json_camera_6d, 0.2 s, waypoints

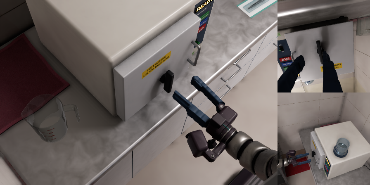R 127 7 1103, -72 -62 32, -70 61 -38, 70. Camera 2009, 2 -50 -87
{"arm": {"position": [0.127, 0.007, 1.103], "rotation": [-0.041, 0.495, 0.868, -0.696, 0.609, -0.380], "gripper": 0.070}}

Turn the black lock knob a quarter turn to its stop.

{"arm": {"position": [0.155, 0.036, 1.092], "rotation": [-0.077, 0.466, 0.882, -0.654, 0.644, -0.397], "gripper": 0.071}}
